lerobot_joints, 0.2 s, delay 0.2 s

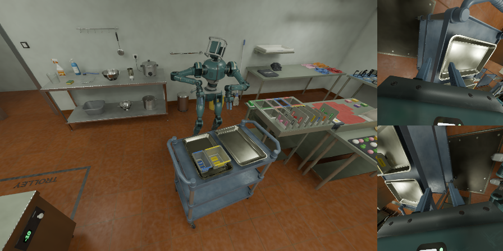R joints 88 65 -89 119 72 -71 -45, 476 -249 1046, 41 10 -91, -89 -20 -42, 42. L joints 72 13 -71 83 46 -96 -16, 569 36 1023, 41 9 -91, 89 19 42, 42. Torso joints 469. Base. Camera 1798 -605 1882, -75 13 -64, 15 99 3
{"right_j1.pos": 88.1, "right_j2.pos": 64.7, "right_j3.pos": -89.5, "right_j4.pos": 119.2, "right_j5.pos": 71.8, "right_j6.pos": -71.1, "right_j7.pos": -45.1, "right_grip.pos": 38, "left_j1.pos": 72.4, "left_j2.pos": 12.7, "left_j3.pos": -71.4, "left_j4.pos": 83.0, "left_j5.pos": 46.3, "left_j6.pos": -95.5, "left_j7.pos": -15.8, "left_grip.pos": 38, "t1.pos": 469.2, "forward.pos": 0.0, "left.pos": 0.0, "turn_left.pos": 0.0}

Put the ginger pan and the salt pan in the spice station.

{"right_j1.pos": 88.1, "right_j2.pos": 64.6, "right_j3.pos": -89.5, "right_j4.pos": 119.2, "right_j5.pos": 71.8, "right_j6.pos": -71.2, "right_j7.pos": -45.0, "right_grip.pos": 38, "left_j1.pos": 72.3, "left_j2.pos": 12.7, "left_j3.pos": -71.4, "left_j4.pos": 83.1, "left_j5.pos": 46.3, "left_j6.pos": -95.5, "left_j7.pos": -15.8, "left_grip.pos": 38, "t1.pos": 469.2, "forward.pos": 89.7, "left.pos": -66.6, "turn_left.pos": -0.2}
